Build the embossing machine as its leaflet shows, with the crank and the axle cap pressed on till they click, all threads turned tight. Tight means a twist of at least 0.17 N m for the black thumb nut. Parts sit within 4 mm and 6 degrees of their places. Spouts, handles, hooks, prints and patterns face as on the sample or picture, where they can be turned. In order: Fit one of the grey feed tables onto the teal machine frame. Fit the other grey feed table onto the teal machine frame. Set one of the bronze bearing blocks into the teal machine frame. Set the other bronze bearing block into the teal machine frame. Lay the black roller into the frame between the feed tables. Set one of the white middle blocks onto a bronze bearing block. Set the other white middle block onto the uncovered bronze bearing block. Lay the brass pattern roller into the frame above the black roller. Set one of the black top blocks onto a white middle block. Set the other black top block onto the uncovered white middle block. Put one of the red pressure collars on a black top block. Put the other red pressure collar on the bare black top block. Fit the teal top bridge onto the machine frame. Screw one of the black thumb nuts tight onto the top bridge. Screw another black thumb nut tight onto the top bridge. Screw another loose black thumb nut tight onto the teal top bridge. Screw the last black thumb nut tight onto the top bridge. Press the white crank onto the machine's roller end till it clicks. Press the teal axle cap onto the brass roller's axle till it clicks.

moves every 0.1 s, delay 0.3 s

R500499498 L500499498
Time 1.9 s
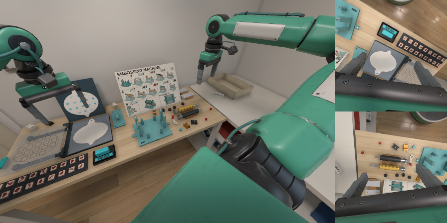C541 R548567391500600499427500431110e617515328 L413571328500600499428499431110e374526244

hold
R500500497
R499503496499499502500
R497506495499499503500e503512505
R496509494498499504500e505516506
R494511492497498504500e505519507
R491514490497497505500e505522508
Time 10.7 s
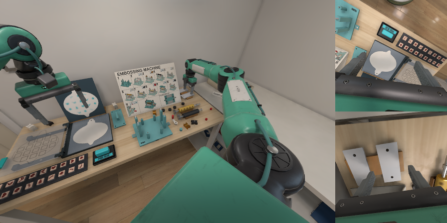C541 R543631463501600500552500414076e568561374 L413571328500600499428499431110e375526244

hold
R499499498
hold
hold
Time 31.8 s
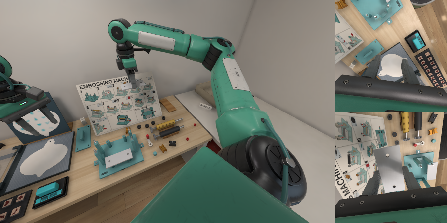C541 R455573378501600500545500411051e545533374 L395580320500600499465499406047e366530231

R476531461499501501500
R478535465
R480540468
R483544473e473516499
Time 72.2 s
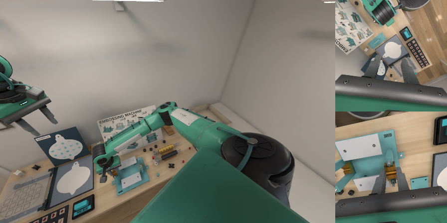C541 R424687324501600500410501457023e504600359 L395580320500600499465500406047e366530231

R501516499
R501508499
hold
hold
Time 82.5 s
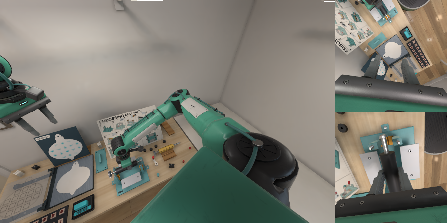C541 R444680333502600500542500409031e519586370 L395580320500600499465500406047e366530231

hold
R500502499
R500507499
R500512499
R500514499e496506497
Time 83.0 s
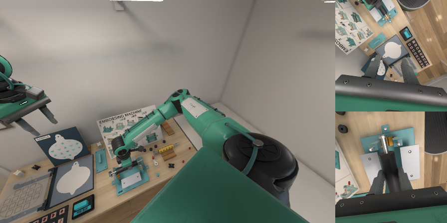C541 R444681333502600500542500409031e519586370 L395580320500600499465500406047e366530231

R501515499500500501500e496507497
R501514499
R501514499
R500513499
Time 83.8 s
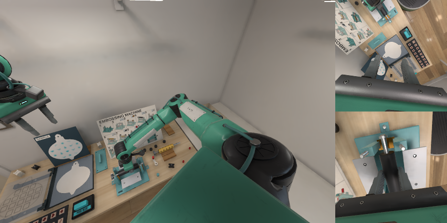C541 R445693333501600500542500409031e517592368 L395580320500600499465500406047e366530231

R501507499
R501509499
R501508499
R500504500
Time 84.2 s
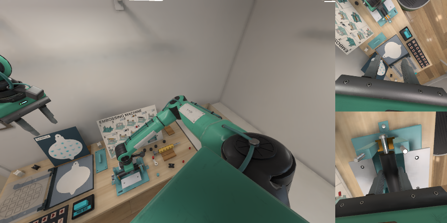C541 R444696333501600501542500409031e517594367 L395580320500600499465500406047e367530231

R500501499
hold
hold
R501500499499500500510
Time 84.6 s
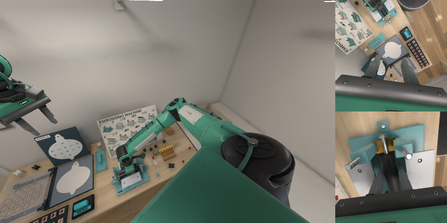C541 R444699334501600501543500409031e516596366 L395580320500600499465500406047e367530231

R501500499499500500509
hold
hold
R501496499
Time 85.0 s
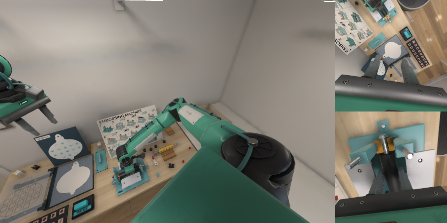C541 R444699334502600500543499410040e516596366 L395580320500600499465500406047e366530231

R501490499
R500479501501501500500e500487505
R499466505501504500500e502480508
R496458510500508500500e506478509
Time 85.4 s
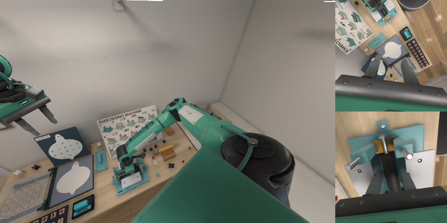C541 R444698333501600500543499410040e517595366 L395580320500600499465500406047e366530231

R494459515499513500500e507480508
R493462520500517500507
R492468521500519500500
R492472522500519500500
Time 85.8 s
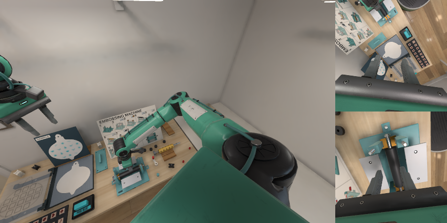C541 R443683338501600500532500405040e519587370 L395580320500600499465500406047e366530231

R492474522500520500500
R491474522500519501500
R491475522500519501500
R493478520500517500500e498489502
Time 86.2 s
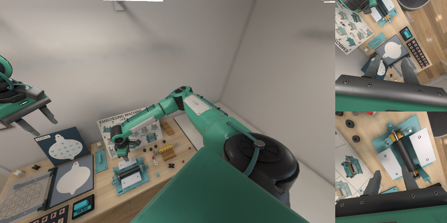C541 R439670347501600500504500400047e522581372 L395580320500600499465500406047e366530231

R494484516500514500500
R495492511500511500500
R497499507501507500500
R499504503501504500500
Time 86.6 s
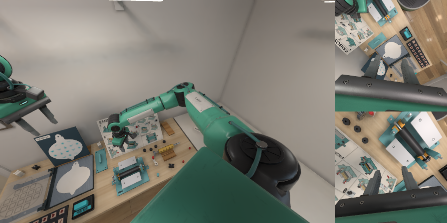C541 R435661356500600499477499403047e522577373 L395580320500600499465500406047e366530231

R500506501
R500505500
R501502499
hold
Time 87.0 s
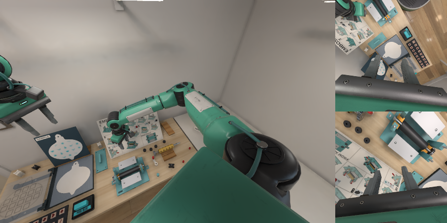C541 R434663358500600500472500404047e522578373 L395580319500600499465500406047e366530231

hold
hold
B501501500
B503506500
B506513500
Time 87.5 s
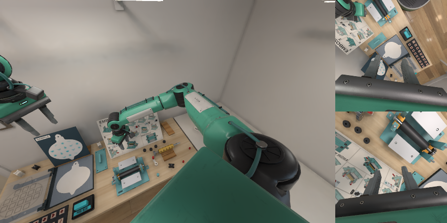C541 R435664358500600500472500404047e522578373 L395580319500600499465500406047e366530231

R498499498 B509520500
B512527500
B515533500
B518539501
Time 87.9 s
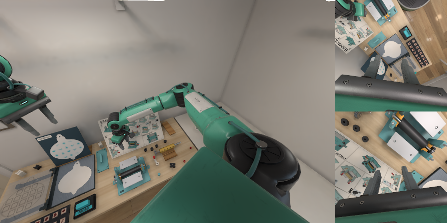C541 R434663358500600500472500404047e522578373 L395580319500600499465499406047e366530231

B521544501
B523549500
B525553500
B526558501
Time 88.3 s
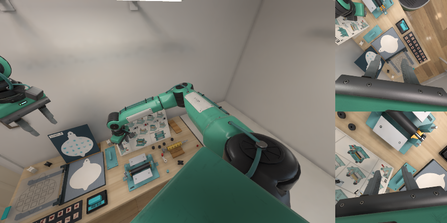C541 R434663358500600500472500404047e523578373 L395580320500600499465499406047e369530231

B528561501
B530564501
B531566501
B531567501
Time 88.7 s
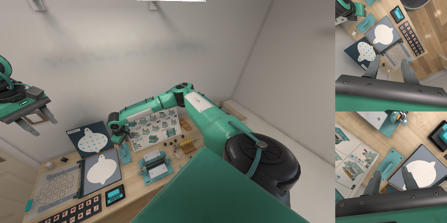C541 R434663358500600500472500404047e521578372 L395580319500600499465499406047e366530230

B531567500
B531566500
B530566501
B530565501
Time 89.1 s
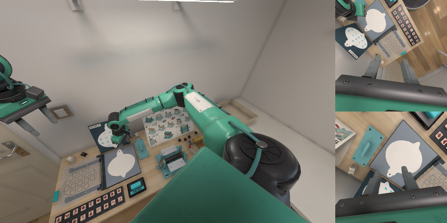C541 R435664358500600500472500404047e522578373 L395580320500600499465500406047e367530231

B529563501
B528559501
B526556501
B524551500
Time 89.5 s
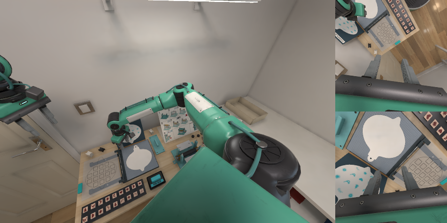C541 R435663358500600500472500404047e526578374 L395580320500600499465500406047e370530232

B522547500
B519541500
B516535501
B513529501
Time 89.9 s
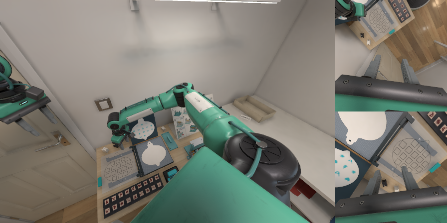C541 R435663358500600500472500404047e525578374 L396580319501600499465500406047e369530232

B510523500
B508517500
B505509500
hold
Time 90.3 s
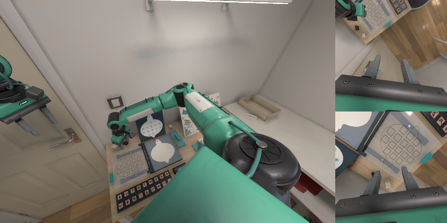C541 R435663358500600500472500404047e523578373 L396580319501600500465500406047e367530231

hold
hold
hold
hold
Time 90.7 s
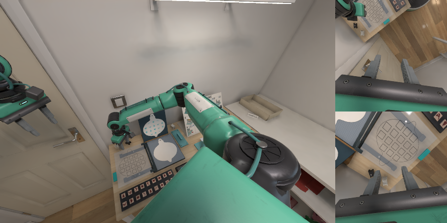C541 R435663358500600500472500404047e522578373 L395580319500600499465500406047e367530231

hold
hold
hold
hold
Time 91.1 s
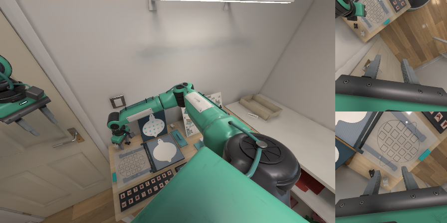C541 R434663358500600500472500404047e522578373 L395580320500600499465500406047e367530231

R501500499 L501500499
R500505499e498508499 L500506499e501508502
R500514499e498516499 L500514498e501517502
R501522499e498523499 L500521498e500524502
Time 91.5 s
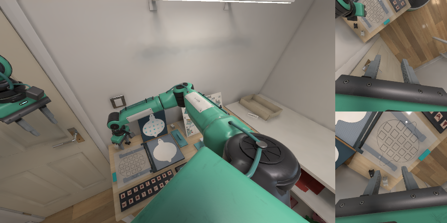C541 R434664358500600500472500404047e521578373 L395580320500600499465500406047e366530231

R500526499e497525498 L501526499e500526502
R500525499e497525499 L501525499e500525503
R501521499e498523499 L501522499e501524502
R501521499e498524499 L501521499e500524502
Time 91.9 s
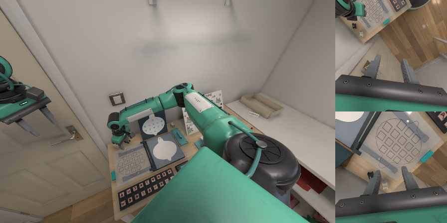C541 R434665358500600500472500404047e521578373 L395582319500600499465499406047e366529231

R501519499e498522499 L501520498e500522502
R501518499e498520499 L501517498e501520502
R500513499e498518500 L500513499e502519502
R500507498e498512500 L500507499e502513502
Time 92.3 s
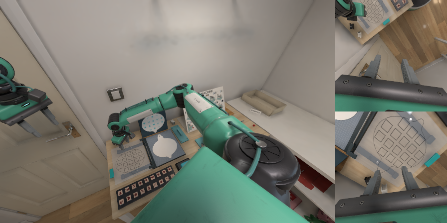C541 R434666358500600500472500404047e521579372 L395582320500600499465500406047e366531231

hold
hold
hold
hold
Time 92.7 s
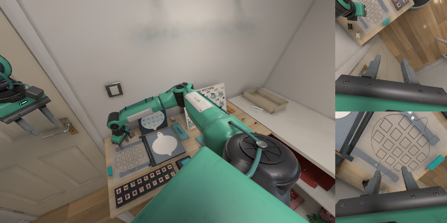C541 R434663358500600500472500404047e521578373 L395579320500600499465500406047e367529231

R501495500
R500490500
R495487503
R488486507500501500500
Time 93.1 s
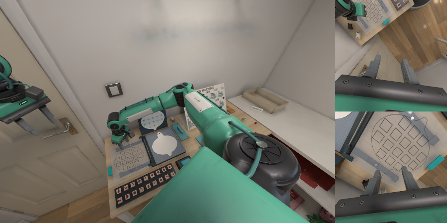C541 R434663358500600500472500404047e522578373 L395580320500600499465500406047e366529231

R477487513500503500500
R468491519500504499500
R464498523500503499500
R463505525500503500500e461505485
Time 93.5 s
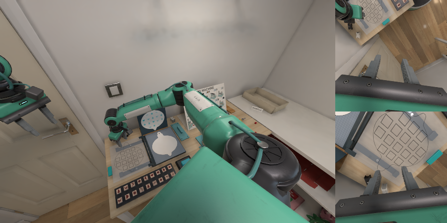C541 R429657362500600500470500405047e518576372 L395580320500600499465500406047e366529231

R466516525
R470523525501502500500
R476528521
R481528517
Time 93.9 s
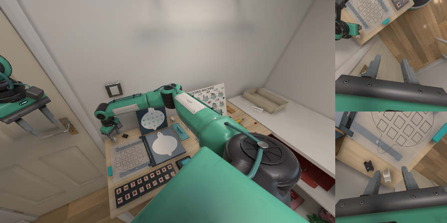C541 R413661374501600499466500406047e503578367 L395580320500600499465500406047e367529231

R487523513
R491517509 L502499499
R495510506
R498506502
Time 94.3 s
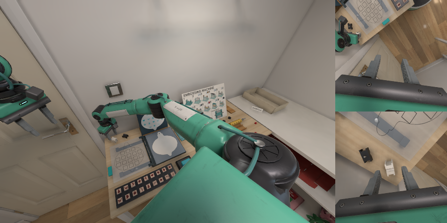C541 R405671380502600499465500406047e491586357 L395580319500600499465500406047e367529231

R500502501 L501499499
hold
hold
hold
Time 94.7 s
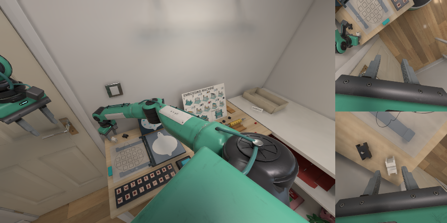C541 R404675382501600500465500406047e487588354 L395580319500600499465500406047e367529231

R501504499500499500490
R501510499
R501514498500499500500
R501515498
R501511498
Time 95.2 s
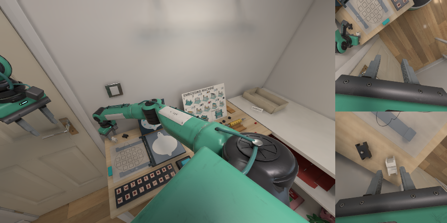C541 R403677382501600500466500406037e486589353 L395580319500600499465500406047e367529231

R501507499
hold
hold
hold
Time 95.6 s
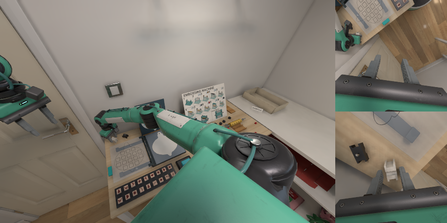C541 R403682382501600500466500406037e484593350 L395580319500600499465500406047e367529231

R502498499500500500463
hold
hold
hold
R502496498
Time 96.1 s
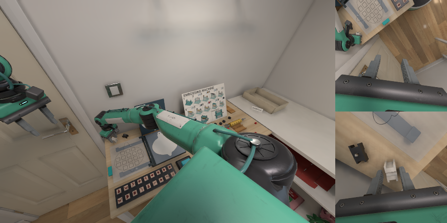C541 R403682382501600500466500406023e484593350 L395580319500600499465500406047e367529231

R502491498
R502481497e503488507
R503469494500503500500
R505462488500507500500
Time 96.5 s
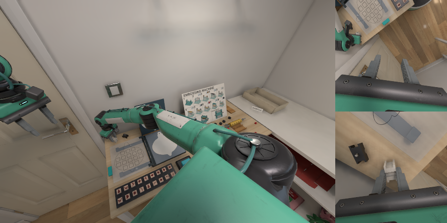C541 R404682382501600500467500406023e485592351 L395580319500600499465500406047e367529231

R509464480500511501500
R511470473500514501500
R512475468499516500500
R511481466499518500500e510491508
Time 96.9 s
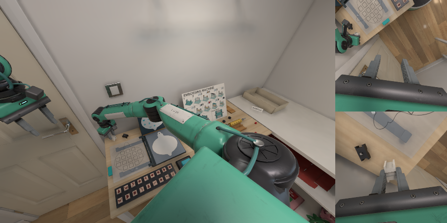C541 R405668377501600500458501409023e492583359 L395580319500600499465500406047e367529231

R511485466500519500500e510491507
R512488465500519500500e506495505
R512489465499518500500e506497504
R511488465499518500500
